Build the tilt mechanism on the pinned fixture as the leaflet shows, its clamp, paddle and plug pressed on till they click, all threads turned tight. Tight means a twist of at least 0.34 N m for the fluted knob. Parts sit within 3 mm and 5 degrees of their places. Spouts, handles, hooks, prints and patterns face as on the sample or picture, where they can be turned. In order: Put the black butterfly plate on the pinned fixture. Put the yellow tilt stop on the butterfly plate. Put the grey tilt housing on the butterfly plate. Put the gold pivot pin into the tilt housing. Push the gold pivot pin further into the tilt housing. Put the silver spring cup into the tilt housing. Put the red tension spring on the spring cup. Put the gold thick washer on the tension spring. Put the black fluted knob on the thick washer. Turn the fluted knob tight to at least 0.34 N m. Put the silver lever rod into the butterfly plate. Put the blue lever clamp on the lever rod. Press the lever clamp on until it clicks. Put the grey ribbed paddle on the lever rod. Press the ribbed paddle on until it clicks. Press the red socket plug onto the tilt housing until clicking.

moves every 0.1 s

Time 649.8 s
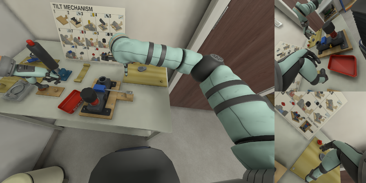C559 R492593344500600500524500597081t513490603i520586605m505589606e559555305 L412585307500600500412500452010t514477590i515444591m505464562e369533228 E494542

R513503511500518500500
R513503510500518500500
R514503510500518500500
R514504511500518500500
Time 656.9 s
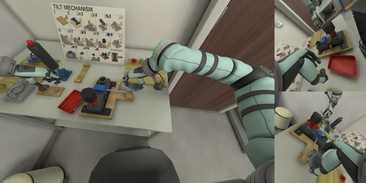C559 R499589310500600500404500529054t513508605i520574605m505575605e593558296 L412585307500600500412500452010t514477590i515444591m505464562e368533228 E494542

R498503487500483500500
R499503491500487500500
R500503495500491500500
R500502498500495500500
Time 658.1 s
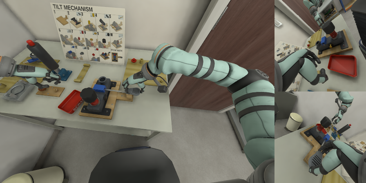C558 R499592307501600500401501512054t514508604i519574605m505574605e593561296 L412585307500600500412500452010t514477590i515444591m505464562e368533229 E494542

R501505500
R501504500
R501501500
hold
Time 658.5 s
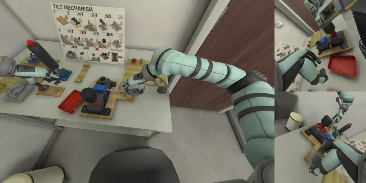C559 R499594307501600500401501512054t514507604i519574605m505574605e593563295 L412585307500600500412500452010t514477590i515444591m505464562e368533229 E494542

hold
Rt499511499i500495500m500495499
Rt500504500i500498500m500498500
Rt500499500i500501500m500501500
Ri499501500m500501500
Rt500498500i499502500m500502500
Rt500498500i500503500m500502500
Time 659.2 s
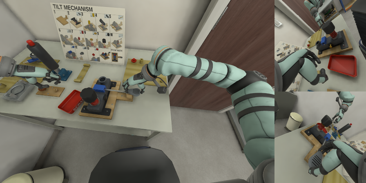C559 R499594307501600500401501512059t514505604i519576605m505576605e593563295 L412585307500600500412500452010t514477590i515444591m505464562e368533228 E494542

Rt500496500i500504500m500504500
Rt500495500m500503500
Ri501500500m500501500
Rt499498500m500499500
hold
R501497499t499500500
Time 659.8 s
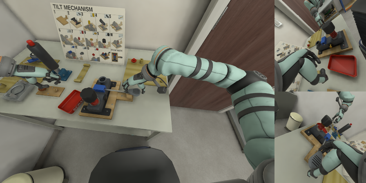C559 R499594307501600500401501512066t513500604i520578605m505579605e593563295 L412585307500600500412500452010t514477590i515444591m505464562e368533229 E494542

R501496499
R501493499
R500490499
hold
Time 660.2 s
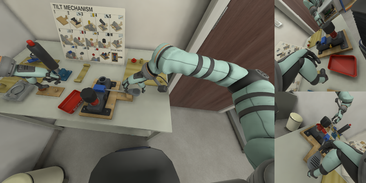C559 R499592307501600500401501512066t513500604i520578605m505578605e593561296 L412585307500600500412500452010t514477590i515444591m505464562e368533228 E494542

R501497499
hold
hold
R500499499t500503500i500497500m500497500
R499499499t500505500i500495500m500495500
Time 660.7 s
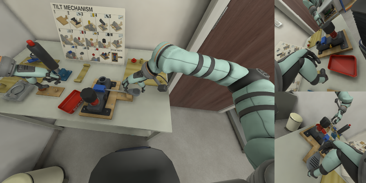C559 R499591307501600500401501512063t513501604i520577605m505577605e593561296 L412585307500600500412500452010t514477590i515444591m505464562e368533229 E494542

R499499499t500505500i500495500m500495500
R499499499t500505500i500495500m500495500
R499499500t500505500i500495500m500495500
R499498500t500505500i500495500m500495500
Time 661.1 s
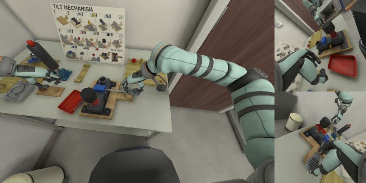C559 R498592307501600500401501512050t513507604i520570605m505570605e592561296 L412585307500600500412500452010t514477590i515444591m505464562e368533228 E494542

R499498499t500505500i500495500m500495500
R499499499t500504500i500495500m500495500
R499499499t500504500i500495500m500495500
R499499499t500504500i500495500m500495500
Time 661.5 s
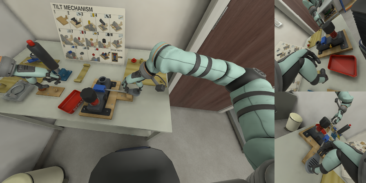C559 R497592307501600500401501512039t513512605i520564605m505564605e592561297 L412585307500600500412500452010t514477590i515444591m505464562e368533228 E494542

R499499499t500504500i500495500m500495500
R499498499t500504500i500495500m500495500
R499498499t500504500i500495500m500495500
R499499500t500504500i500495500m500495500
